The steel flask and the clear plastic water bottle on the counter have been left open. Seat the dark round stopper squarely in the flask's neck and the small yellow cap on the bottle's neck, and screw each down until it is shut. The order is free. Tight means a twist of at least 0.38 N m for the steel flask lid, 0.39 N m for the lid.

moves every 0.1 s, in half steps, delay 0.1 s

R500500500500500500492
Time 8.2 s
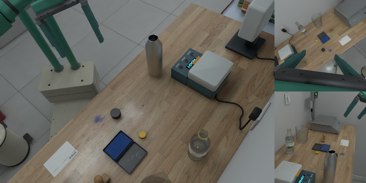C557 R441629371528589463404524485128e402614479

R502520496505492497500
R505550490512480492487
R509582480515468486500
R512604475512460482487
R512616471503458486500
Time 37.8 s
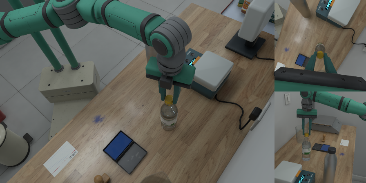C557 R509665341501600500593499463030e434612400

hold
R500510500500522500500
R500512500500550500500
R500512500500578500500
R500512500500600500500
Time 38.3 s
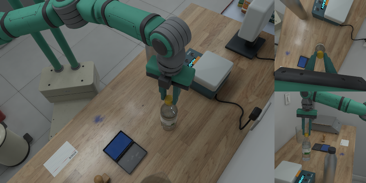C557 R509665341501600500585499448030e434612400

R500512500500610500500
R500512500501612502500
R500512500501614502500
R500512500500614500500
R498512501500612500500
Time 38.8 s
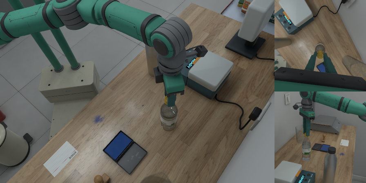C557 R509665340500600500505500400030e434613399

R498512501502612499500
R500512500502614499500
R501512502500614500500
R501512502500612500500
R501512502502612499500
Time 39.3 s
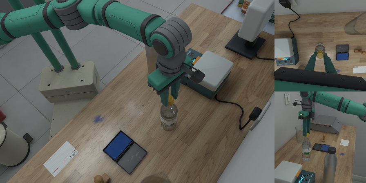C557 R508665340500600499417500444030e434613400

R501512502502612499500
R501512502501612497500
R501512502501614497500
R501514502501614497500
R502514499500612500500
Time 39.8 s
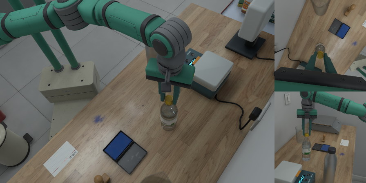C557 R508665340500600500409500542030e434614400

R503514501500610500500
R502514499499598498500
R501512502499580498514
R502512499499546498500
R502508499
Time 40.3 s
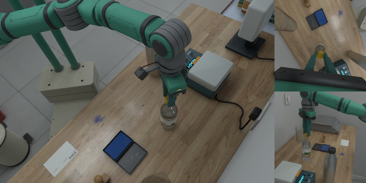C557 R508666341500600501478499598044e434614400

R500498500500504500500
R500496500500494500500
R500482500500462500500
R501468502500426500500
R499470498500402500500
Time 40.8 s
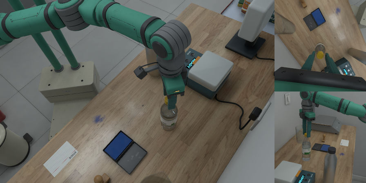C557 R509666341500600500474500597044e434614400

R499484498500398500469
R499492498500434500500
R500498500500474500500
hold
hold
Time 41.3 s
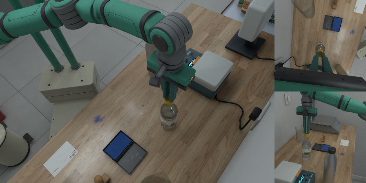C557 R508661340500600500421500561013e434611398

R500506500
R500512500
R500516500
R500518500
R500528500
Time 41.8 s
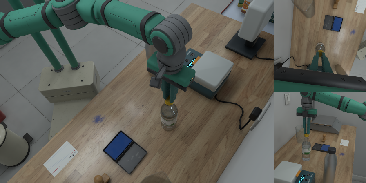C557 R509663341500600500421500561013e434612399

R499534498
R499536498
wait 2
R500548500
R501558502499506503500e507538515
R501560502499528503500
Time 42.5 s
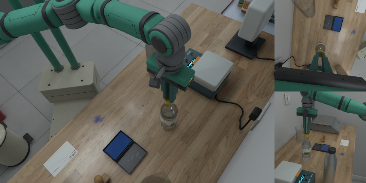C557 R509663341501600500421501561013e434612400

R501560502501552502500
R501560502503564501500
R501560502502566503500
R501560502502568503500
R503560501501566502500
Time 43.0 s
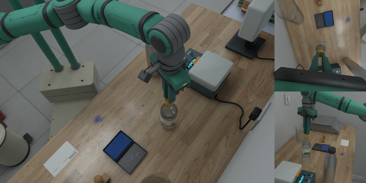C557 R509663340501600499453501588013e434613400

R502502499500486500500
hold
hold
hold
hold
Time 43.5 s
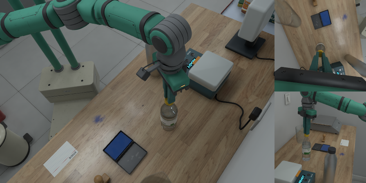C557 R509663340501600499458501591013e434613400

hold
R503474501
R501448502499500496529
R496436501494500483500
R492446503489500469500
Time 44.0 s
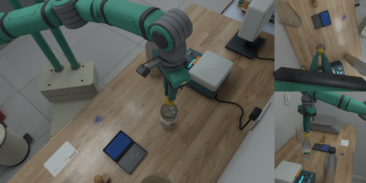C557 R509658340502600499458502591015e433610399

R490450507487500461527
R486456504483500456500
R484462505483500456519
R486466504487502461500
R488472500488502467511
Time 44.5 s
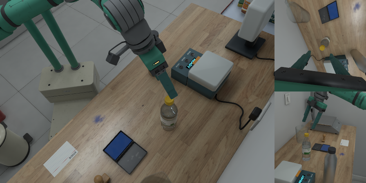C557 R506645342537592488463527589089e429605429

R491478501489500476500
R493484500492500484500
hold
hold
hold
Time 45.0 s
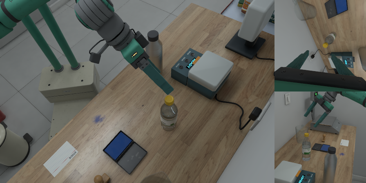C557 R504640342554582481470540587100e425605441

R498500501
hold
hold
hold
hold
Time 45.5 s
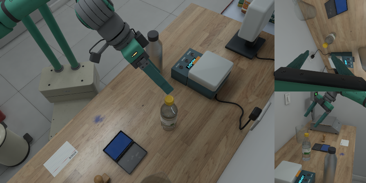C557 R504640342554582481470540587100e425605441

hold
hold
hold
hold
hold
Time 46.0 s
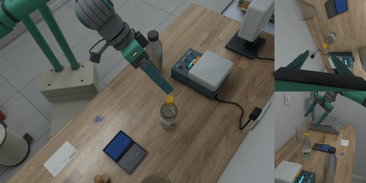C557 R504640342554582481470540587100e425605441

done
